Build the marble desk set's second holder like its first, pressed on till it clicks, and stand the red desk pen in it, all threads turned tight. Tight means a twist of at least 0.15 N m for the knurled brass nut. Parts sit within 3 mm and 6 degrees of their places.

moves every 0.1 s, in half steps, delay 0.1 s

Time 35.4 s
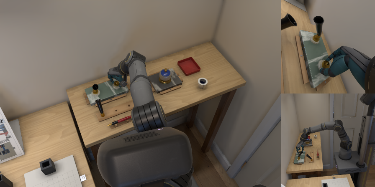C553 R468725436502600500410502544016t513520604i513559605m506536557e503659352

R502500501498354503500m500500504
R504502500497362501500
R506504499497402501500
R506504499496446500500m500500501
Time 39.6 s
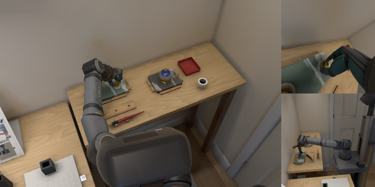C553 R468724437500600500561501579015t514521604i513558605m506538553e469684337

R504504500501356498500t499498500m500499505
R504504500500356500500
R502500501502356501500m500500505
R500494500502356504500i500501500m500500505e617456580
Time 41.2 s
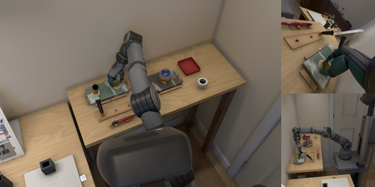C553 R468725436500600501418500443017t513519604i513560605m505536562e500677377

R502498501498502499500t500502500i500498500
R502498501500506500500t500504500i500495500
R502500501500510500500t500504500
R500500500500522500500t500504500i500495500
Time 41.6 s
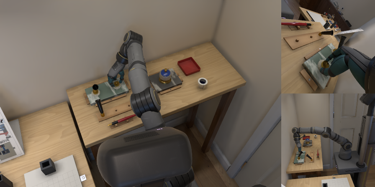C553 R469724437500600500417500444013t513521604i513558605m505536562e501677377

R500500500500560500500t500501500i500498499
R500498500500600500500t500504499i500494498m500500499
R500498500500628500500t501508498i501491497m500500497
R503498499500638500500t501510498i501491498e512420384
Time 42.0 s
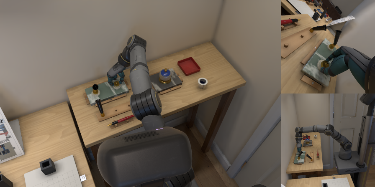C553 R468725437501600500402501478011t512523604i513555605m505537562e501671370

R503498499502642501500t502510497i501491498m500500497
R503498499502644501500m500500497
R503498499502644501500t502510498e506466402
R503500499502644501500i501490498m500500497
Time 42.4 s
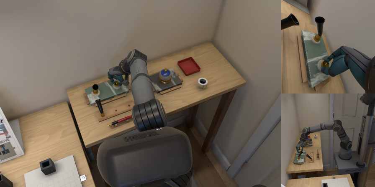C553 R468725436501600499418501557009t512524604i513555605m505537558e503658352

R502500501502644501500i501489497
R500498500503644499500e359568419
R499498502504644498500m500500498
R497496501504644498500
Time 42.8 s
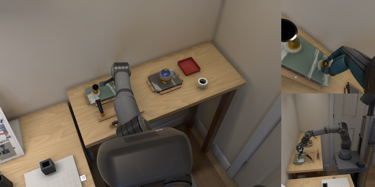C553 R469725436499600498487502599009t513524604i513555605m505537555e493660338

R497496501504644498500
R500498500502644497500m500501499
R500500500502644497500
R500500500499638497500
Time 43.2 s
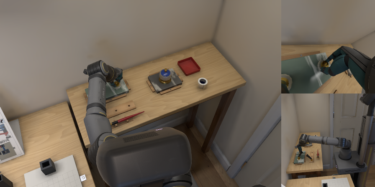C553 R468724437499600500565501576010t512524605i513555605m505537553e470681336

R501500498499598497500
R503500499499554497500
hold
hold
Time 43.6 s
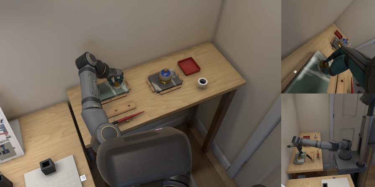C553 R468725436500600501594500533010t512524605i513555605m505538553e468692351

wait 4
R502496501
hold
hold
hold
R502498501500492500500t501505499i501495499e495504492
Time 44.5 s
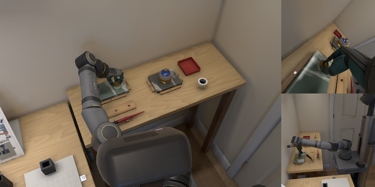C553 R468725437500600500595499532010t512524605i513555605m505538553e468692352

R502498501500476500500t501500500i500499500
R502498501500438500500t500499500i500501500
R502496501500398500500t500499500i500502500
R503498499500372500500t500498500i500502500
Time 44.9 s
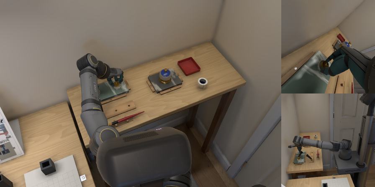C553 R468724437500600500586500551013t513522605i512556605m505538553e467691348

R503498499500360500500t499498500i500502500e554398416
R503502499501358498500t499497500i500502500
R503502499501356498500m500499502
R504506500500356500500t500499500m500500505
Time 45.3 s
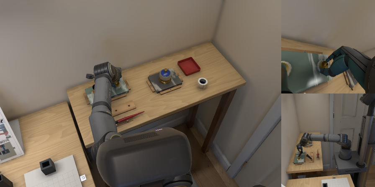C553 R469724437500600499524501597016t512519605i512559605m505538553e474676334

R503504499500356500500m500499506
R502496501502356501500m500499506
R498492499503356502500m500500504e582480579
R496492500502354504500m500500502e527512584
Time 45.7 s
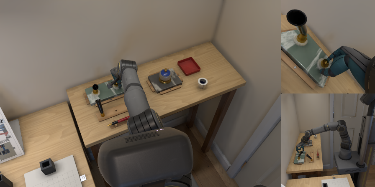C553 R469725437502600499444502583017t512519605i512560605m505536560e500657342

R496494502500354504500i501500500
R498496503500354504500
R501498503498354503500m500500501
R502500501496354502500
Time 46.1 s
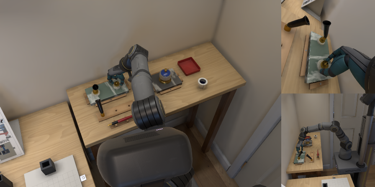C553 R468724437502600501401502514017t512519605i513560605m505536561e503661357

R503502499496362502500
R506502499494402501500
R507502497496446502500m500500501
hold
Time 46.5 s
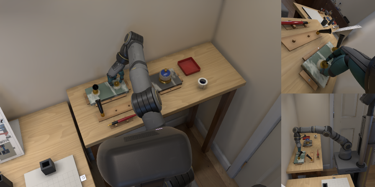C553 R468724437501600501416501446017t512519605i513560605m505536562e501675375

R503500499
hold
hold
hold
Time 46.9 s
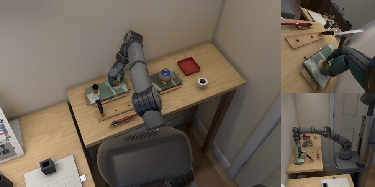C553 R469724437500600500418500442017t512519605i513560605m505536562e502677377

hold
R500500500500502500500t501504500i500498500
R500500500500506500500t501506500i500496500
R500498500500512500500
R500498500500522500500i499495500e493484481
R502498501500558500500t500503499i500497499
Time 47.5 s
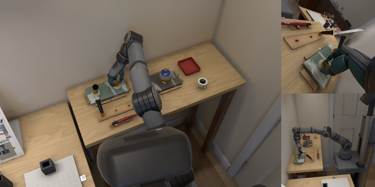C553 R469724437500600500417500445012t513523605i513558605m505536562e502676377

R502498501500598500500t501507497i501493498m500500498
R503498499500628500500t501511496i502491497m500500497
R503498499500640500500
R503498499500644500500i501491498m500500497e520432384
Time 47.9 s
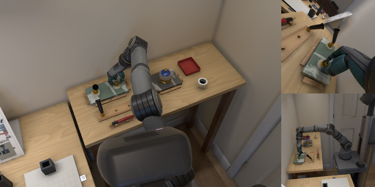C553 R468725437501600500401501488009t512524604i513556605m505536561e502667366

R503498499502644501500t502510498m500500497
R501498498502644501500
R501500498502644501500m500500497e473488412
R500500500502644501500
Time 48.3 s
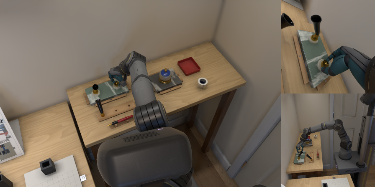C553 R469725436501600499424502566008t512526604i514556605m505536557e505657348

R499498502503642499500
R499496502504642498500m500500498
R499496502505644496500
R498496503505646496500e361644506
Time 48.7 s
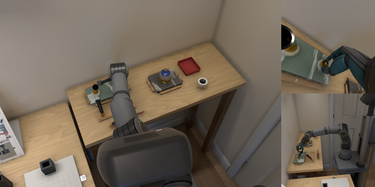C553 R469725436499600498497502600009t512525604i514556605m506536555e487663336

R498496503502646497500t502510497m500501499
R499498502502644497500
R500500500499636497500
R503500499500598496500
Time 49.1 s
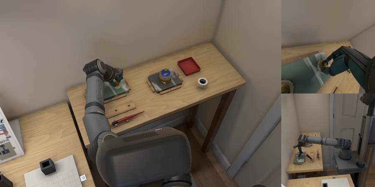C553 R468724437499600500572501569009t512524604i514555605m505537553e469685340

R503500499499554497500
hold
R503498499498506499500
hold
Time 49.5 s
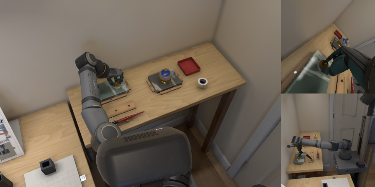C553 R468725437500600501594500533010t512524604i514555605m505537553e468691351

hold
R502498501500492500500t502506499i500496499
R502498501500476500500t499500500i499500500
R502498501500438500500t500499500i500501500e494476439
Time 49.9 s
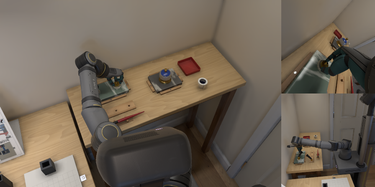C553 R468725437500600500594499533010t512524604i514555605m505537553e468691352

R502498501500400500500t500499500i501502500
R503498499500372500500t500498500i501502500
R503498499500360500500t499498500i500502500e557396418
R503500499501356498500i500502500
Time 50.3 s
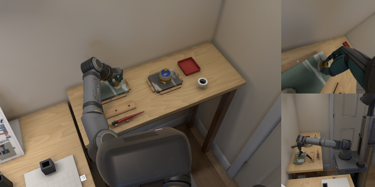C553 R468724437500600500569500573014t513521605i514558605m505537553e469684339

R503504499501356498500t500498500i500501500m500499503
R503506499501356498500i499500500m500500505
R502504501500356500500i499500500m500500505
R500494500502356501500m500500505e636444577
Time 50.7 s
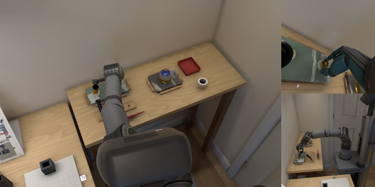C553 R469725436501600499493502600016t512520605i513559605m505537556e488663336

R497492501501354503500m500500502
R496492500502354504500m500500502
R496494502501354506500
R499496502500354504500
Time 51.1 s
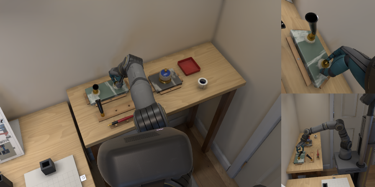C553 R469725436503600499421503562017t512519605i512560605m506537560e505657349

R501498503498354503500m500500501e477572618
R502500501496354502500m500500502
R503502499496362502500
R504502498496402502500
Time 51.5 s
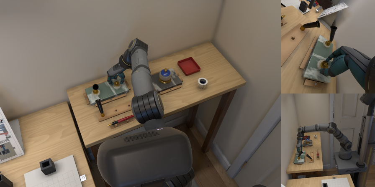C553 R468724437502600502402502483017t512519605i513560605m506536561e502667367

R506502499496446502500
hold
hold
hold
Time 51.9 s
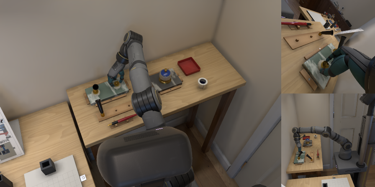C553 R469724437500600501418501443017t512519605i513560605m506537562e501677377

hold
R500498500500502500500t500506500i500495500
R500498500500506500500
R500498500500510500500i500495500
R502500501500522500500t501503499i501496499
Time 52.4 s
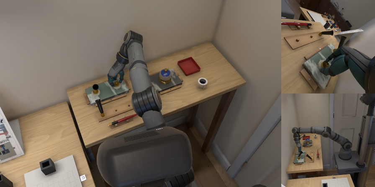C553 R469724437500600500418500443012t512523605i513557606m506537562e501677377

R502500501500560500500t501507498i501493498m500500498
R500498500500598500500t501510497i501490497m500500497e502428418
R500498500500628500500
R503498499500640500500t501511497i501489497m500500497
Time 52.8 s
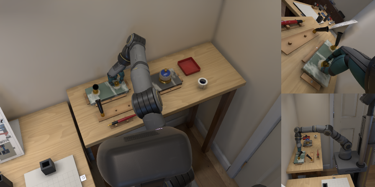C553 R468725437501600500405501469010t512524604i513556605m506537561e502670371

R503498499502644501500m500500497
R503498499502644501500
R504498500502642501500m500500497e508466406
R504500500502638501500
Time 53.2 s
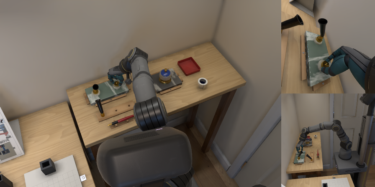C553 R468725436501600499413501549009t511525604i513556605m506537557e505658352

R502502501502638501500
R501500503503640499500t502508498m500500498e369554423
R501498503504642498500
R502496501503644495500
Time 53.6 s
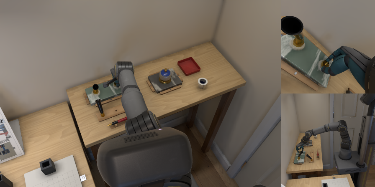C553 R469725436499600498475502597008t512525604i513556605m506537555e496658339

R500496500502644497500m500501499
R500496500502644497500
R500498500502646497500
R500500500502640497500
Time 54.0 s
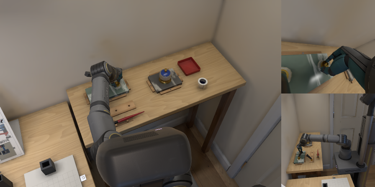C553 R469724437499600499554501584010t513524604i513555605m506537553e472679336

R503500499501604498500
R503500499
R503498499498522499500
hold
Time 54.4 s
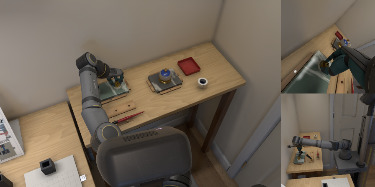C553 R469725437500600501594500534010t512524604i513555605m506538553e469690351

hold
hold
R500498500500490500500t501506499i501494499
R500498500500474500500t500501500i500499500e494494472
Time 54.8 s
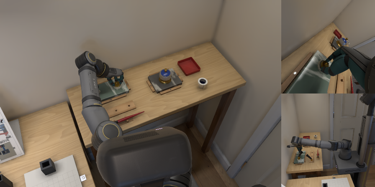C553 R469725437501600500595499532010t512524604i513555605m506538553e469691352

R500498500499438502500t500499500i500501500
R502498501499400502500t500498500i500501500
R503498499500372500500t500498500i500501500
R503500499501360498500t499497500i500502500e558396416
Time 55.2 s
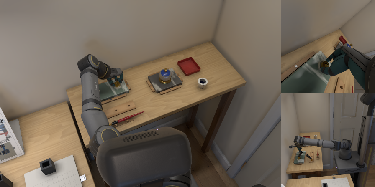C553 R468724437500600499582500558013t513523605i512558606m506538553e468687344

R503500499501356498500
R503502499500356500500t500497500i500501500m500499502
R503506499500356500500t500498500m500500505
R502504501501356503500
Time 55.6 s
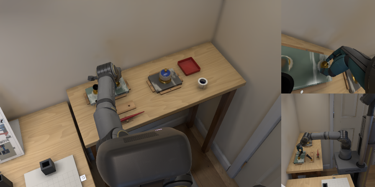C553 R469725437501600499513501599016t512520605i512559606m506537553e482668335

R500496500503356502500m500500505e632448573
R497490501502356504500i501500500m500500502
R497490501502354504500m500500502
R499492502501354506500
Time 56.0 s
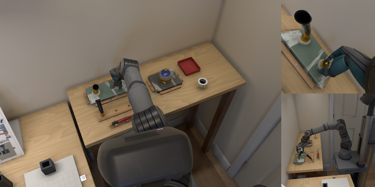C553 R469726436503600499436503577018t512518605i512561606m506537559e504656346

R499494502500352504500m500499502
R501496503500354504500
R502498501498354503500m499500502
R504500500496362502500e486600615
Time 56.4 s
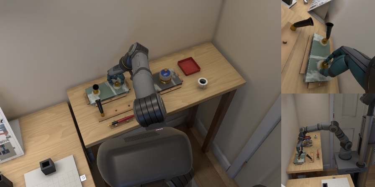C553 R468724437502600501400502504017t512518605i513560605m506536561e503663362

R504502500496402502500
R503502499496446502500
hold
R503500499
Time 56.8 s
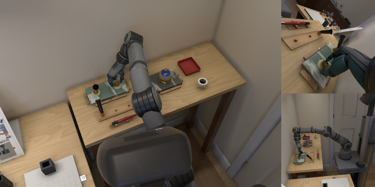C553 R468725437500600501417501445018t512518605i513560605m505537562e501676376

hold
hold
R500498500500502500500t500506500i499495500
R500498500500504500500
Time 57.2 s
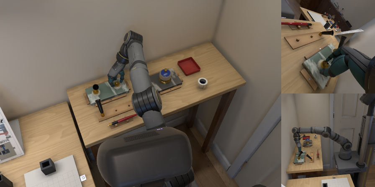C553 R469725437500600500418500443017t512518605i513560605m505537562e502677377

R500498500500510500500t500506500i500494500
R500500500500522500500t501504499i501496499
R500500500500560500500t501508498i502492498m500500498
R500498500500598500500t501512497i501490497m500500497
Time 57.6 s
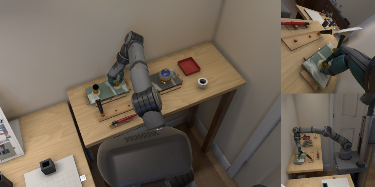C553 R468725437500600500414500450012t512522605i513556606m505537562e502676376

R501498498500628500500t501511497
R501498498500640500500t502512497i501490497m500500497e515420384
R501498498502644501500
R501498498502644501500m500500497
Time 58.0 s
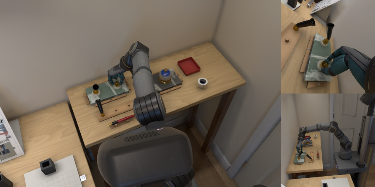C553 R468725437501600500402501519010t511523605i513554605m505537558e503663361

R501498498502642501500t504513497
R501500498502640501500e481484419
R500502500502638501500t505511497m500500498
R499500502503640499500
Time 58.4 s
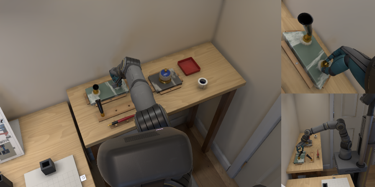C553 R469725436501600498447502585009t511525604i513556605m505537556e505656345

R497498501503642499500
R497496501504644498500m500501498
R496496500504644498500e354638494
R494496501502644497500
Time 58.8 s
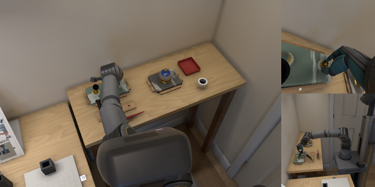C553 R469725436499600499526502597010t512524604i513555605m505538554e483666335

R497498501502646497500
R497500501500640496500
R501500498500604496500
R501500498499558497500
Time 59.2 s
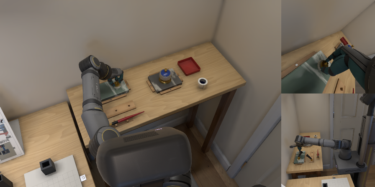C553 R468725437499600501588500547010t512524604i513555605m505538553e469686344

hold
R503500499498506499500
hold
hold
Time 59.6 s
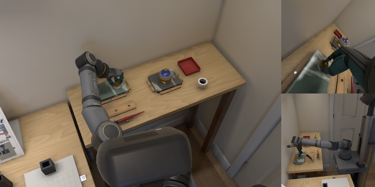C553 R468725436500600501595500532010t513524604i513555605m505538553e469690352

Rt502510498i501491498
Rt501502500i499500501m500500501
Rt500488502i499515502m500498503
Rt499475501i499528500m500497505
Rt499469499i499527499m500499504
Ri501520496m500500505
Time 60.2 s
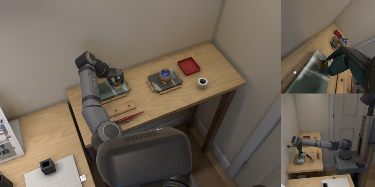C553 R469725436500600500595499532026t513514606i512569607m505536556e469690352

Rt500486497m500501505
hold
hold
hold
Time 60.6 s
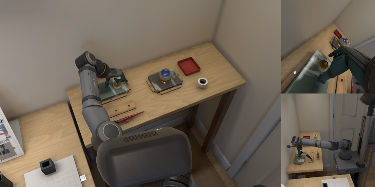C553 R469725436501600500595499532058t513490604i513585605m505536562e469690352

hold
R499498502500458500500t500503501i500497500
R499498502500416500500t500508501i500491494e500458419
R501496498500384500500t500511497i500490491
R503498499500372500500t500512492i500492489
